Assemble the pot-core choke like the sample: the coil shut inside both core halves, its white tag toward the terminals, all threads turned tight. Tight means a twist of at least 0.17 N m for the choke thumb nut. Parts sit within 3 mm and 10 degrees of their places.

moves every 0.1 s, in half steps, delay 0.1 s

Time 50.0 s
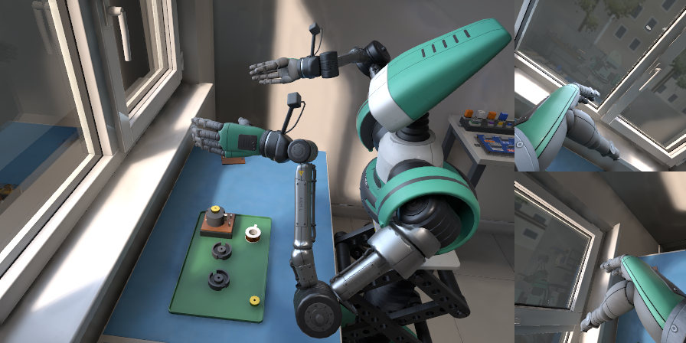C536 R505605518403516483489532594096t515488623i521606624m504606625r487607622l472604602e606607563 L482607436453519586588515545096t515512623i521394624m504394625r487393622l472396602e538673361

hold
B500495495
B501484484
B502469469
B503457457
R501504518 B502452452
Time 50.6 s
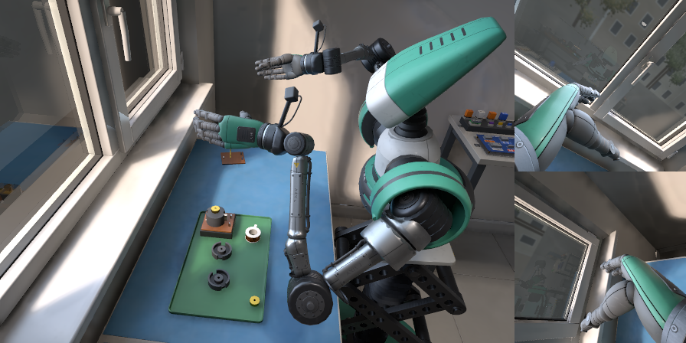C536 R510604530402516490495531595096t515488623i521606624m504606625r487607622l472604602e612606569 L483607450459519589591514539096t515512623i521394624m504394625r487393622l472396602e536673370

B502456456
B502466466
B501482481
hold
hold
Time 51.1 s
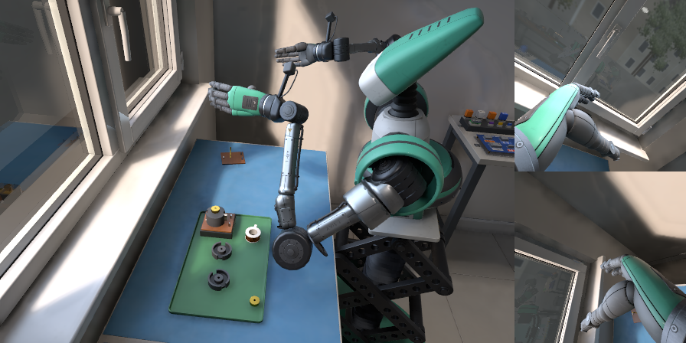C536 R524605563401516501506533594096t515488623i521606624m504606625r487607622l472604602e632607588 L488607487469520593595515528096t515512623i521394624m504394625r487393622l472396602e529673401

hold
hold
R503502510
hold
hold
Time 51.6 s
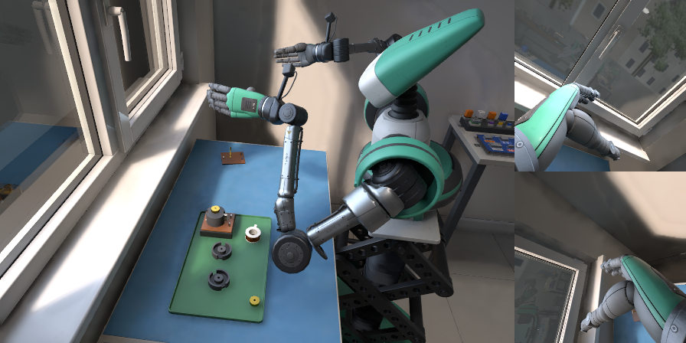C536 R524605561401516501506532594096t515488623i521606624m504606625r487607622l472604602e632607587 L487607485469520593595515528096t515512623i521394624m504394625r487393622l472396602e529673400

hold
hold
hold
hold
R500502500498500499500
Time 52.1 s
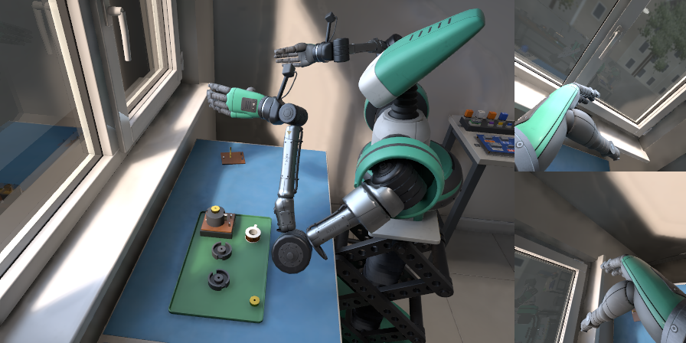C536 R524605561401516501506532595096t515488623i521606624m504606625r487607622l472604602e632607587 L487607485469519593595515528096t515512623i521394624m504394625r487393622l472396602e529673400

R498510499493498498500
R496520499486496496500
R494532500477494494500e506518505
R493542498468492491500e507518504
R491550492460490491500e507524504
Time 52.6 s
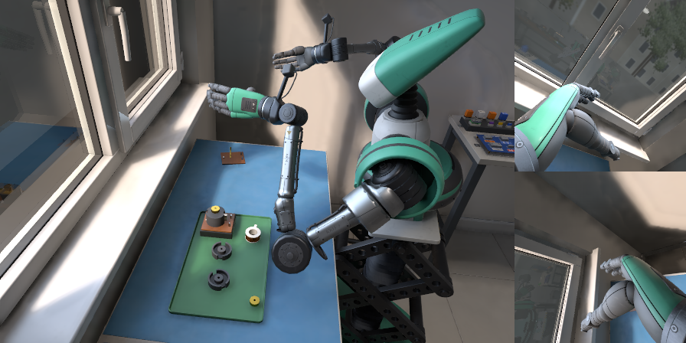C536 R522612560402520494504547588096t515488623i521606624m504606625r487607622l472604602e633610588 L487607485469519593595515528096t515512623i521394624m504394625r487393622l472396602e529673400

R491556486453490489500e508528506
R491560478444488488500e506534506
R490558468434488489500e504536507
R491554457424486492500e504546507
R492546448416486492500e504548505
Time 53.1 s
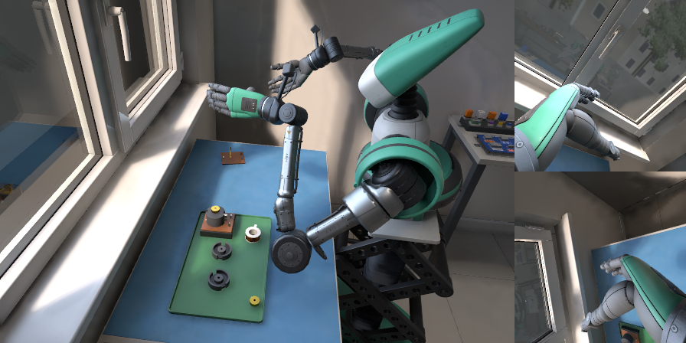C536 R520627552406519473502586552096t515488623i521606624m504606625r487607622l472604602e634619590 L487607485469519593595515528096t515512623i521394624m504394625r487393622l472396602e529673400

R492534440410488492500
R488520435401490493500
R486504433393490493500e490566503
R481486439387494493500e484572503
R476472449382496490500e475570499
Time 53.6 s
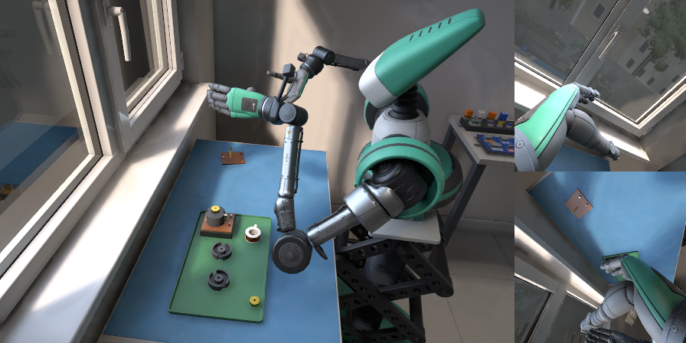C536 R517630536409495460506596474096t515488623i521606624m504606625r487607622l472604602e634629591 L487607485469519593595515528096t515512623i521394624m504394625r487393622l472396602e529673400

R469460461379500487500e470564497
R463460476377502481500e465566494
R453466489377504475500e460566491
R442480501379506466500e455562489
R431502507380506457500e448558487
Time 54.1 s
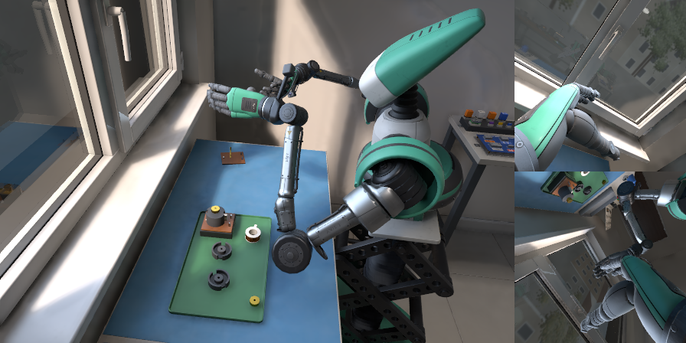C536 R506620530404479484514509401096t515488623i521606624m504606625r487607622l472604602e624649589 L487607485469519593595515528096t515512623i521394624m504394625r487393622l472396602e529673400

R426526504384506450500e445554484
R421554495392506441500e442550480
R422578478402504432500
R428602457410502425500
R439616437419500420500e434532474
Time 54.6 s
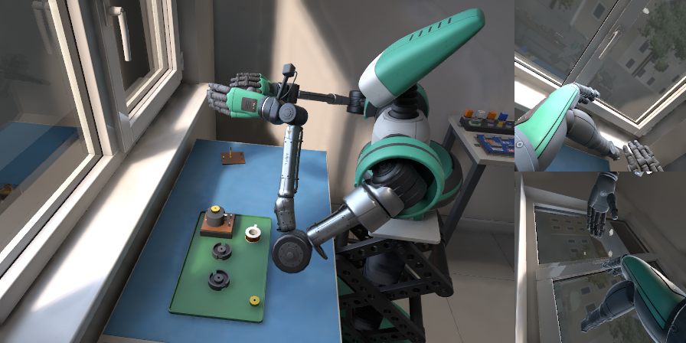C536 R486637526404526490486424436096t515488623i521606624m504606625r487607622l472604602e608660585 L487607485469520593595515528096t515512623i521394624m504394625r487393622l472396602e529673400

R449620422430500417500e430526469
R463614413444502415500e425518469
R479598412458504417500e427508468
R496582418472504423500e432502469
R505558429483502432500e436494469
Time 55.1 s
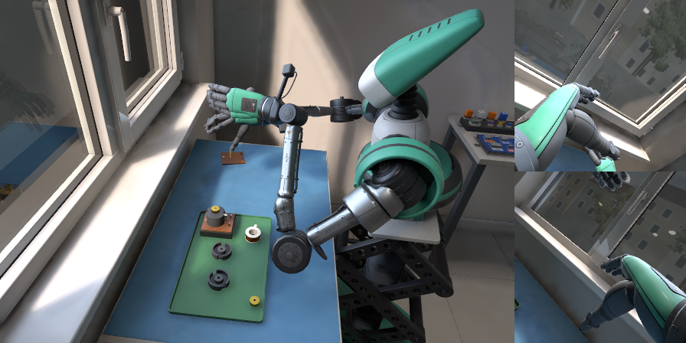C536 R479666504443576468429435474096t515488623i521606624m504606625r487607622l472604602e590664576 L487607485469519593595515528096t515512623i521394624m504394625r487393622l472396602e529673400

R515544439493502442500
R521534447499500448500
R528526454502498453500
R531520459504498457500
R532516463505498463500
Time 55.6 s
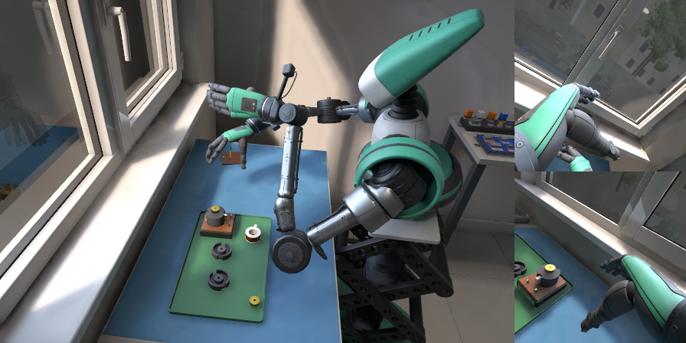C536 R486676490483593467407474474096t515488623i521606624m504606625r487607622l472604602e577662570 L487607485469519593595515528096t515512623i521394624m504394625r487393622l472396602e529673400

R532512467506496467500
R530508474508496472500
R525504480506496479500
R521504485505498484500
R516502491503498489500
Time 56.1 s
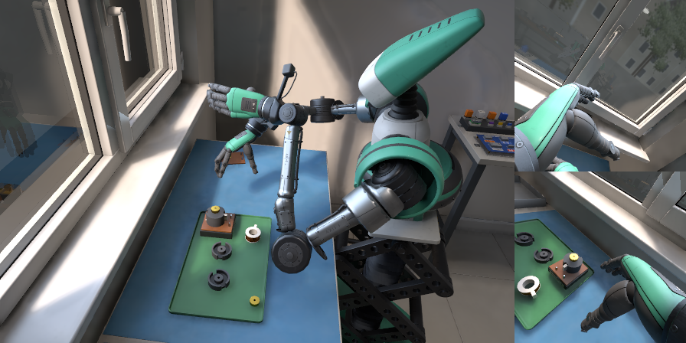C536 R494679484506596472404497471096t515488623i521606624m504606625r487607622l472604602e570659565 L487607485469519593595515528096t515512623i521394624m504394625r487393622l472396602e529673400

R509500495502498493500
hold
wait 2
Rm500497500
Ri498500500m500480498r500487501l500497502
Ri496500500m500453483r500460494l502476507
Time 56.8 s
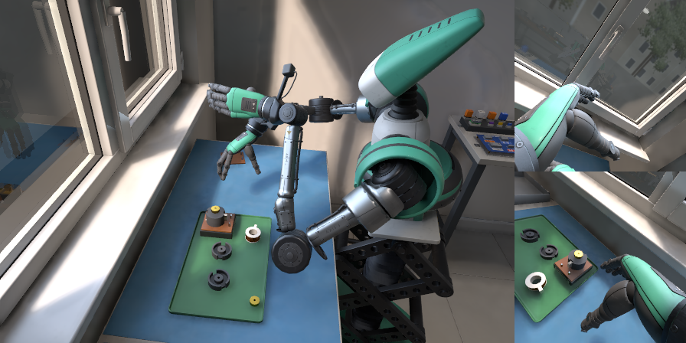C536 R495679484509596473405500470096t515488623i521606624m504604625r487606622l472604602e570659565 L487607485469519593595515528096t515512623i521394624m504394625r487393622l472396602e529673400

Ri495500500m502444459r502439468l506444494
Rm502460454r503449451l507439465
Ri498500500m502484467r502475453l504462454
Rr501495474l501490464
Rl500500488
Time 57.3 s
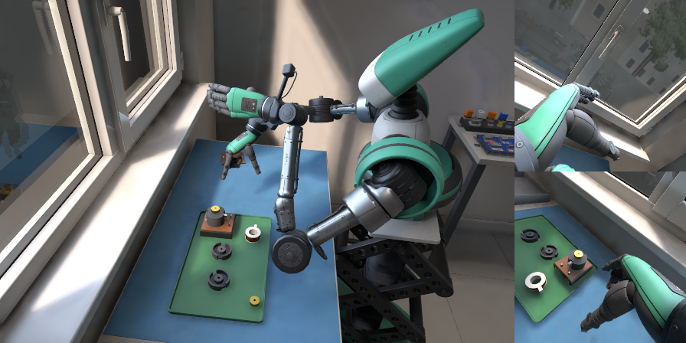C536 R495679484509596473405500470071t515488623i516605624m506544577r490540572l478538569e570659565 L487607485469519593595515528096t515512623i521394624m504394625r487393622l472396602e529673400

Rt500501500i500499500r500500497l501501495
R497502490t500506501i500493501
R493506477t500507502i500493502
R487512452t500510502i500491502m500500499r500500499l500500498
R480520427t500505500i500496500r500501500l500500499
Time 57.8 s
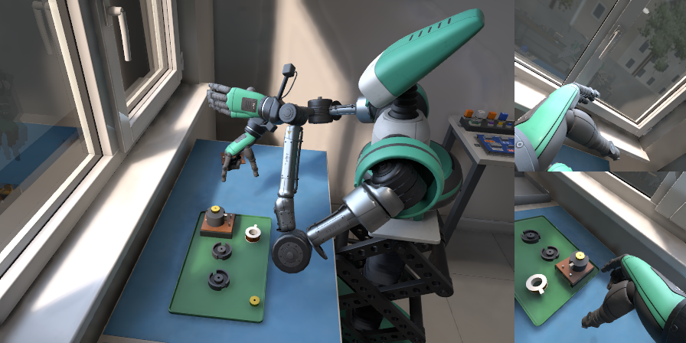C536 R494680481509596473405500470063t515493624i516599625m506543575r490540566l479539560e568659563 L487607485469520593595515528096t515512623i521394624m504394625r487393622l472396602e529673400

R472530402t500503501i500496501
R466536389t500497499i500502499
R466540383t500501500i500499500e457502407
R466542383t500507500i500493500m500500499r500500499l500500499e462498403
R471542392t499498500i499501500r500499500e471498406
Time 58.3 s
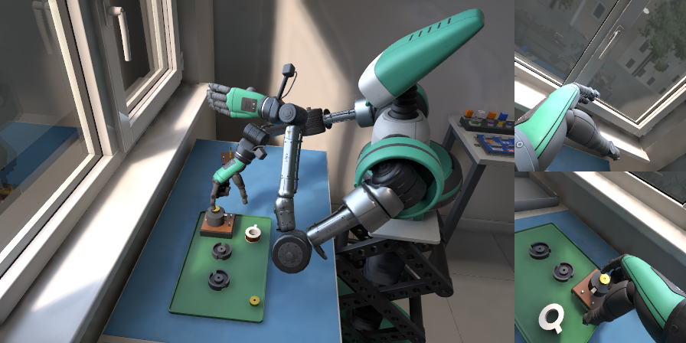C536 R486689451509596473405501470054t515499625i516593626m506543574r490541566l478539559e556660539 L487607485469519593595515528096t515512623i521394624m504394625r487393622l472396602e529673400

R476544403t499499499m500500501l500500501e477488417
R483538430499502502500t500497499m500500501r500500501e481476445
R490530459e485476473
R495518483e493486490
Rl501500500e497494497
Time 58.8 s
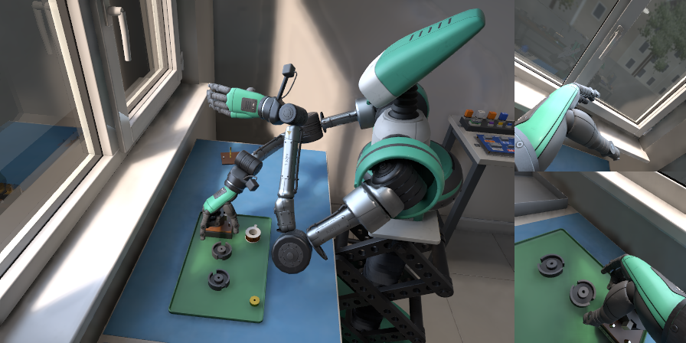C536 R482698435509596473405500470057t515497624i515596626m506543574r490540566l478539560e551657526 L487607485469519593595515528096t515512623i521394624m504394625r487393622l472396602e529673400

R500500500
hold
Rt500502500
R505504494t500505500i500497500e498494501
R510510486501500502500t500505500e496486499
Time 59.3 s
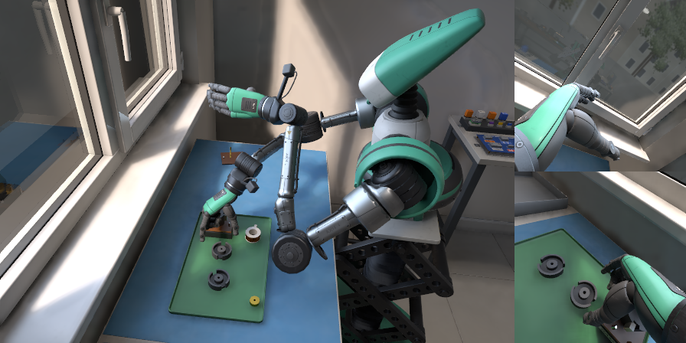C536 R482699435508596473404500470056t515498624i515596626m506543574r490540566l479539560e551656526 L487607485469519593595515528096t515512623i521394624m504394625r487393622l472396602e529673400

R512520484t499505500i500497500e494484495
R508528485t499505500i500497500e494486494
R505534488t500505500e497494490
R503532491t500505500i500497500
R502524493t500504500i500497500
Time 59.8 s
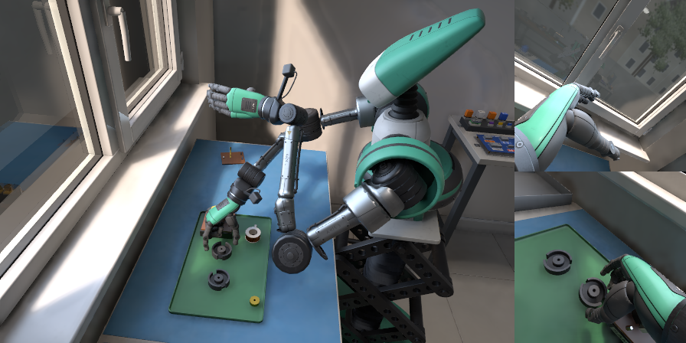C536 R484706431508596473405499470045t515507624i515590626m506543574r490540567l479539560e550653524 L487607485469519593595515528096t515512623i521394624m504394625r487393622l472396602e529673400

R501516498t500504500
R501506498t500504500i500497500
Rt500504500
R500500500t500504500i500497500
Rt500498500i500497500
hold
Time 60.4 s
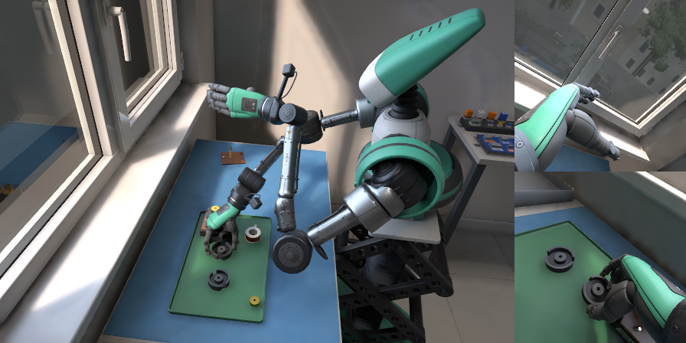C536 R484708430508596473405499470038t515512624i515586626m506543574r490540567l479539560e550655523 L487607485469519593595515528096t515512623i521394624m504394625r487393622l472396602e529673400

Ri500497500
Ri500496500
hold
Rt500502500i500499500
Rt501508500i501495500m500500498r500500498l500500498
Rt501513499i501489499m500500497r500500497l500500497
Rt501514499i501487499m500500497r500500497l501500497
Rt501515498i501485498m500500497r500500497l501501497
Rt501515498i501485498m500500497r500500497
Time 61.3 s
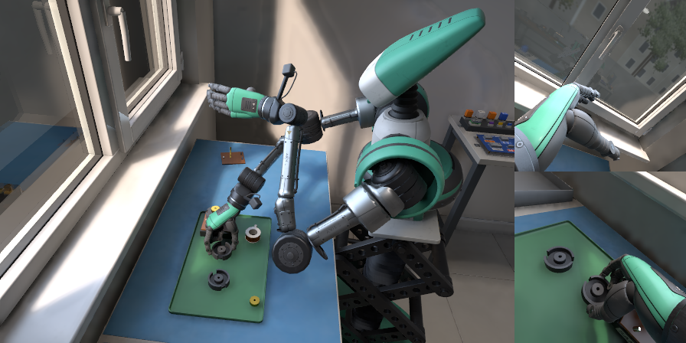C536 R484708430508596473405499470035t515513624i515581626m506543570r490540563l479540556e550655523 L487607485469519593595515528096t515512623i521394624m504394625r487393622l472396602e529673400

Rm500500497r500500497l500500498
Rm500500497r500500497l500500498
R500490500 L495498497498500499500
R500476500m500500497r500501497l500501498 L489498491495500497500
R501448510500506500500 L473498481486498494500
R501422525500512500500m500500497r500501498l500501498 L457496469474496489500
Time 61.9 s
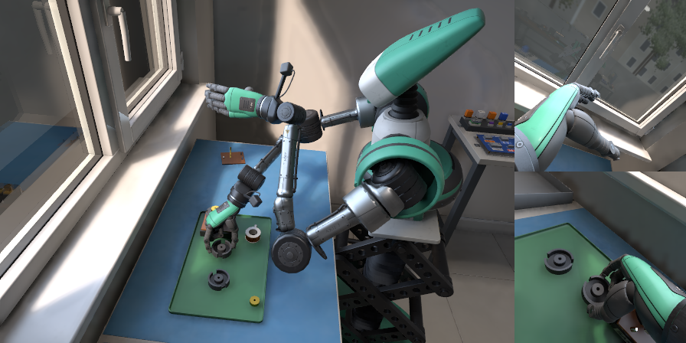C536 R484704431507596473404499472035t515513624i515581626m506543565r490541558l479541553e550653524 L484607483469525592595514528096t515512623i521394624m504394625r487393622l472396602e528671399

R501406550500520500500e494460550 L446492462468496485500
R503406577500524500500m500501498r500501499e500458567 L444492461466498483500
R501414600500528500500e508464579 L452494467471498486500
R502428615500532500500e515470583 L468496478483498491500
R502442621499534498500m500501500r499501499l500501499e523476583 L484498488493498496500
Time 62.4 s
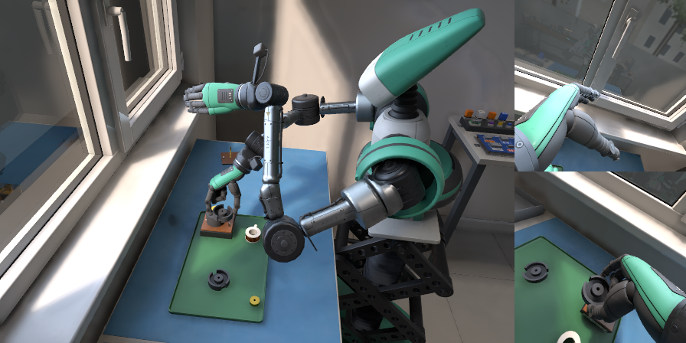C536 R484682451500596472400499494035t515513624i515581626m506544563r490542557l478541551e551644542 L472607474472550582596509527096t515512623i521394624m504394625r487393622l472396602e521658397

R503450625501536498500e529480579
R502458629502536499500e534482575
R503466631502538499500e539486574
R503472633500540500500e544486568
R503478633500540500500e545488564
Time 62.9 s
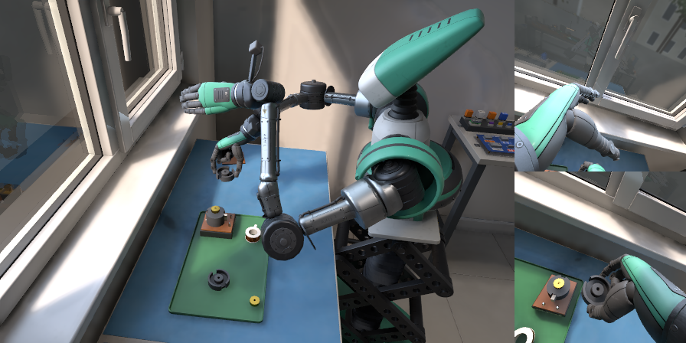C536 R484672481492596473403499524036t515513624i515581626m506545563r490542556l478542551e558640558 L471607473472551582596509527096t515512623i521394624m504394625r487393622l472396602e521657396

R501486634500540500500e547492559
R501492634501540498500e547494552
R501496634501538498500e548494548
R503502631502538499500e549498544
R503510631500538500500e548502540
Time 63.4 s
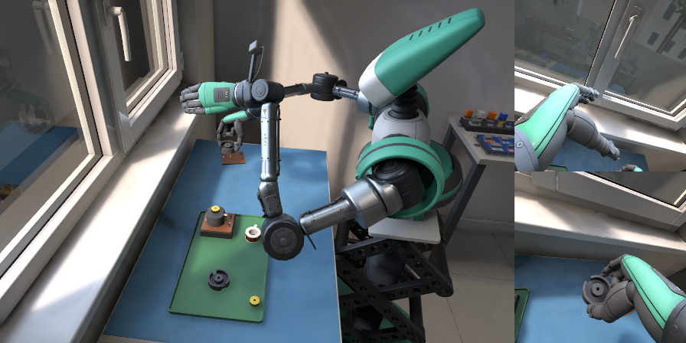C536 R484670519483596478419499559036t515513624i515581626m506545563r490542556l478542551e573639575 L471607473472551582596509527096t515512623i521394624m504394625r487393622l472396602e521657396

R502518629500536500500e549502535
R501536627500532500500e545508530
R500546621502530499500e541512523
R501562604502528499500e532518515
R501572577501524502500e523522508
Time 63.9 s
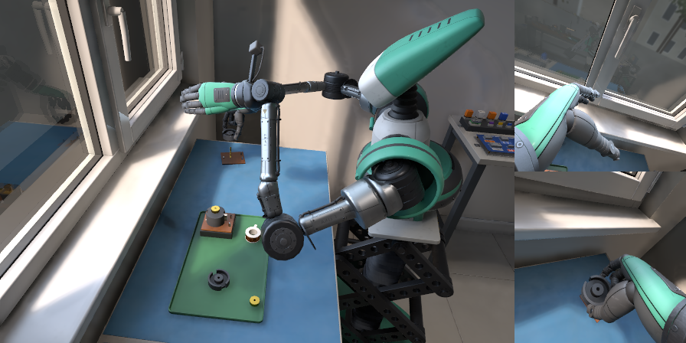C536 R483681551477596483439499579036t515513624i515581626m506545563r490542556l478542551e584641582 L471607473472551582596509528096t515512623i521394624m504394625r487393622l472396602e521657397

R501570546500518500500e513524502
R501552523500510500500e504516499
R500528506
R500510500502502501500
hold
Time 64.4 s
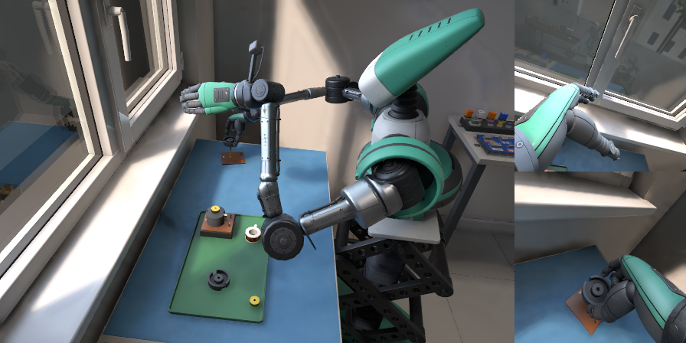C536 R483692558476596485446500584036t515513624i515581626m506545563r490542556l478542551e586644583 L471607473472551582596509528096t515512623i521394624m504394625r487393622l472396602e521657396

hold
hold
hold
R502496499
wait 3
R501508498498502501500
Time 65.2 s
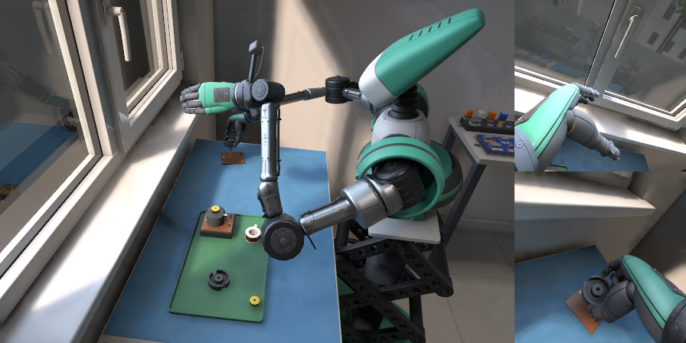C536 R484692557475596486447499585036t515513624i515581626m506545563r490542556l478542551e586645582 L471607473472551582596509528096t515512623i521394624m504394625r487393622l472396602e521657396

R501516496
R501518498
R500514500
R500518500
R500522500
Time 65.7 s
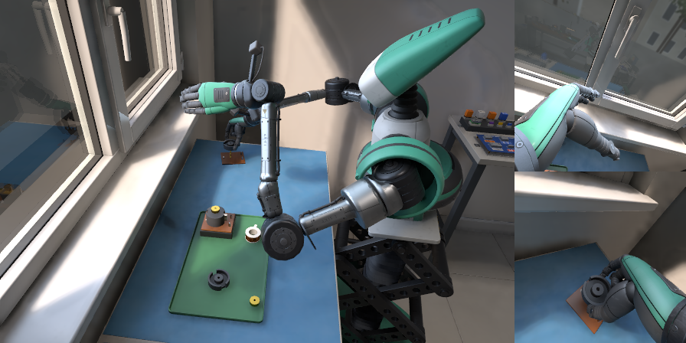C536 R483697557475596485447499585036t515513624i515581626m506545563r490542556l478542551e586647582 L471607473472551582596509528096t515512623i521394624m504394625r487393622l472396602e521657396

R502526499
R500530500499500502500
R500534500
R500534500
R502528499
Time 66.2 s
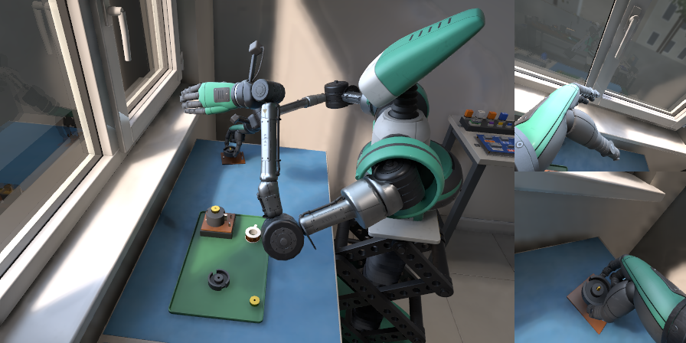C536 R483704557474595485447500585036t515513624i515581626m506545563r490542556l478542551e586649581 L471607473472551582596509528096t515512623i521394624m504394625r487393622l472396602e521657396

R502520499
R500512500
R500508500
hold
hold
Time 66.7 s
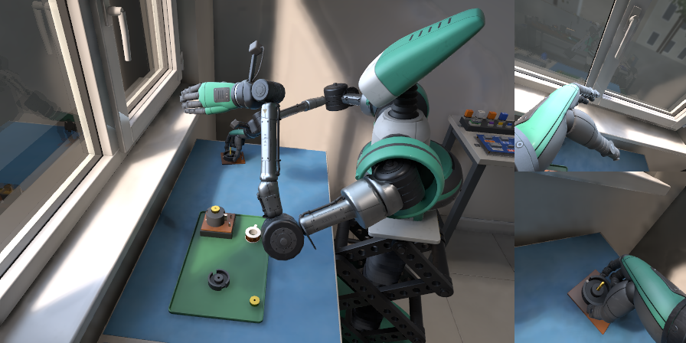C536 R483709557474595485447499585036t515513624i515581626m506545563r490542556l478542551e586651581 L471607473472551582596509528096t515512623i521394624m504394625r487393622l472396602e521657396

Rt500511499i501489499r500501500
Rt500504500i500496500r500501500
R502498499t500499500i500501500r500499500
R502494499t500498500i500501500r500499500
R500486500t500498500i500501500
R501472498t500498500i500502500e497484505
R504446484500496500500t500495500i500505500m500499502r500500501l500499501
R508424466497490503500t500494500i500506500m500499505r500498503
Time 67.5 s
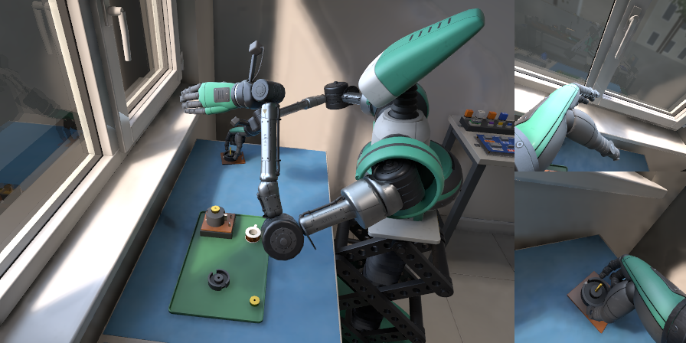C536 R484705557474595485447499585040t515510624i515584626m506545563r490542556l478542551e586650581 L471607473472551582596509528096t515512623i521394624m504394625r487393622l472396602e521657396

R515422435495486504500m500498507r500499506l501498505
R526440406493482504500m500499507l501499504
R530458386493480504500m500500506r500500503l501499506e488494495
R530474380492478507500r500500502e484498490
R531488377492478507500r500500502l500499504e479506486
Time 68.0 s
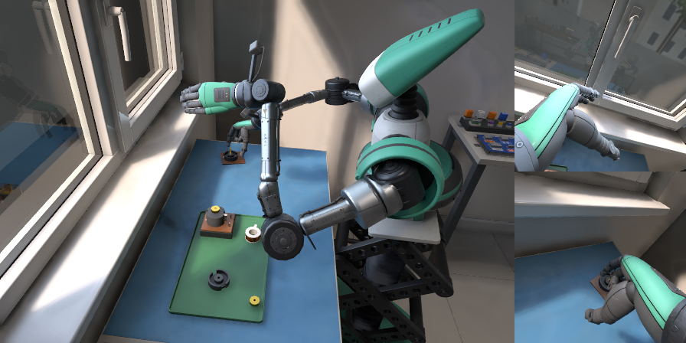C536 R490688532473593475434501575048t515504624i515589626m506543573r490541562l479540558e585646582 L471607473472551582596509528096t515512623i521394624m504394625r487393622l472396602e521657397

R531498377492476507500m500500501r500500502l500500502e476516482
R533506377491476505500r500500502l500500501e472522477
R531508375490474507500r500500502e471522473
R529512376490474507500e469524468
R531516377490476507500e465528463
